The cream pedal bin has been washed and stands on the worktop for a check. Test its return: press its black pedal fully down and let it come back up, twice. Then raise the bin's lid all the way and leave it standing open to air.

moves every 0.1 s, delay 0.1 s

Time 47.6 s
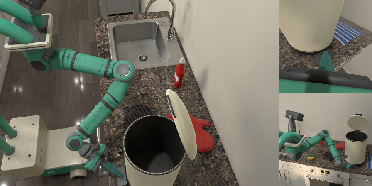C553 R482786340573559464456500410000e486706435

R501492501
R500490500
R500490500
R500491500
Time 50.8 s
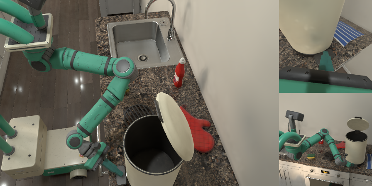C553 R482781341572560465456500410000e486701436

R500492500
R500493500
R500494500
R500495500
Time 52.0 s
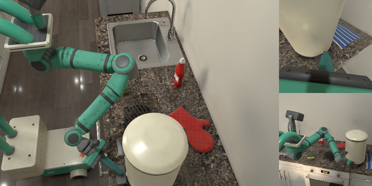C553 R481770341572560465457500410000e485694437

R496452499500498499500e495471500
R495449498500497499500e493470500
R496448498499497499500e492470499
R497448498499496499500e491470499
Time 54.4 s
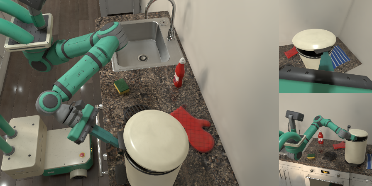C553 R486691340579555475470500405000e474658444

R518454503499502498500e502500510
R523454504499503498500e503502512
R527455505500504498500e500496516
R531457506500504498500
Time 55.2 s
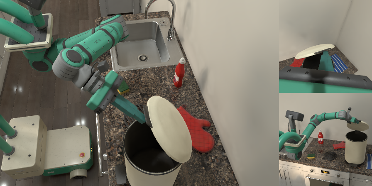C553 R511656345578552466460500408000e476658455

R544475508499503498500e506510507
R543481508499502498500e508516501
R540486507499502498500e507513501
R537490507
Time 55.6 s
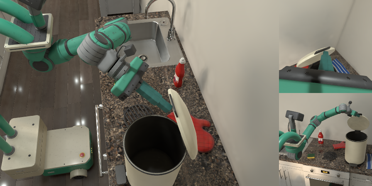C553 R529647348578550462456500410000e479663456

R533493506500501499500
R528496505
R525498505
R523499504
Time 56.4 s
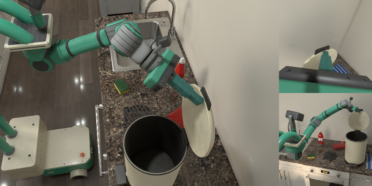C553 R550644352578549461455500411000e480665457

hold
hold
hold
R486498502500500501510
R471496504500500502540
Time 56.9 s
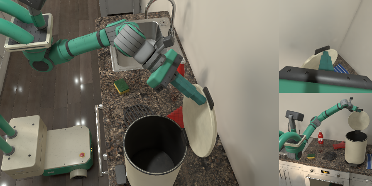C553 R550644352578550461455500411000e479664458

R459494506501500502500e498494507
R455496506502500502537
R452497507501500503500
R451499507501500503540
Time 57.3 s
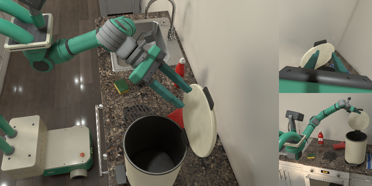C553 R532642354576552461455500411076e478661461

R451501508502500503535
R451502507502500504522
R453504507502500504500e496493498
R455505506502500503500e497495497
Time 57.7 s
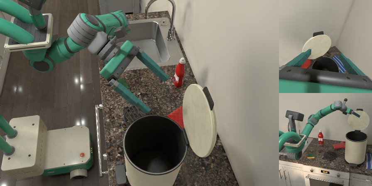C553 R511643358574556462455500411128e476657462

R461505505502500503500
R469505504
R483504502
hold
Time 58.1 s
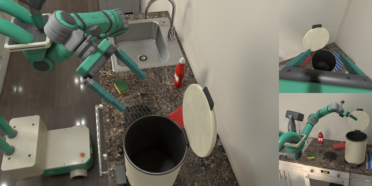C553 R496645360573558463455500411128e475655462

hold
hold
hold
hold
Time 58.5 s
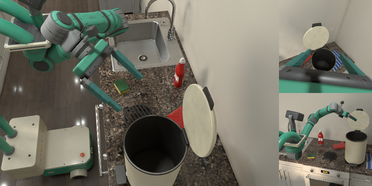C553 R496645360572559464455500411128e475655462

hold
hold
hold
hold
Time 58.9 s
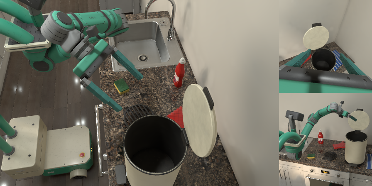C553 R496645360572559464455500411128e475655462

hold
hold
hold
hold
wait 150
done
